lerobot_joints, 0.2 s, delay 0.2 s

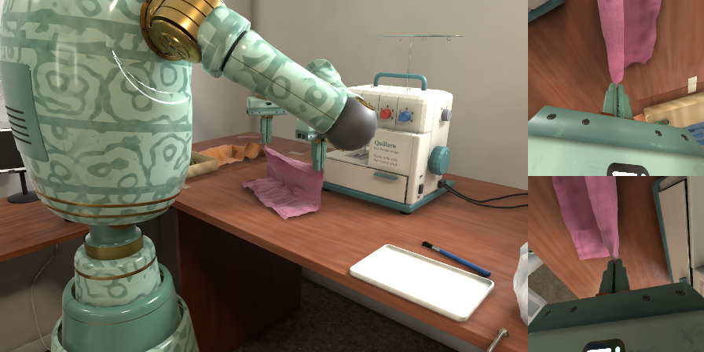R joints 53 42 -54 111 107 -129 21, 440 -217 114, 0 -1 -100, 99 -16 1, 2. L joints 111 5 -129 82 130 -66 141, 504 39 129, -1 0 -100, -85 52 1, 2. Torso joints 317. Base. Camera -355 -870 416, 65 69 -31, 73 -68 0
{"right_j1.pos": 52.8, "right_j2.pos": 42.1, "right_j3.pos": -54.0, "right_j4.pos": 111.1, "right_j5.pos": 106.6, "right_j6.pos": -129.5, "right_j7.pos": 20.8, "right_grip.pos": 2, "left_j1.pos": 111.2, "left_j2.pos": 5.2, "left_j3.pos": -129.5, "left_j4.pos": 82.0, "left_j5.pos": 130.3, "left_j6.pos": -65.6, "left_j7.pos": 141.5, "left_grip.pos": 1, "t1.pos": 317.5, "forward.pos": 0.0, "left.pos": 0.0, "turn_left.pos": 0.0}

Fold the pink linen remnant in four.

{"right_j1.pos": 51.7, "right_j2.pos": 41.1, "right_j3.pos": -53.2, "right_j4.pos": 109.2, "right_j5.pos": 104.1, "right_j6.pos": -128.4, "right_j7.pos": 18.4, "right_grip.pos": 4, "left_j1.pos": 108.6, "left_j2.pos": 5.4, "left_j3.pos": -128.1, "left_j4.pos": 79.5, "left_j5.pos": 128.9, "left_j6.pos": -66.5, "left_j7.pos": 139.9, "left_grip.pos": 3, "t1.pos": 316.4, "forward.pos": 0.0, "left.pos": 0.0, "turn_left.pos": 0.0}
